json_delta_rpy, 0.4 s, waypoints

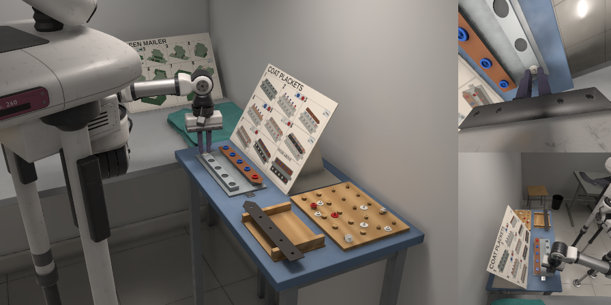R 676 134 37, 1 -1 -100, -83 55 -1, 13. Camera -254 -898 741, 63 63 -46, 70 -71 -1

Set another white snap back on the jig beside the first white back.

{"arm": {"position": {"x": -1.7, "y": -30.0, "z": 38.4}, "rotation": {"roll": -0.1, "pitch": 0.2, "yaw": 0.9}}}
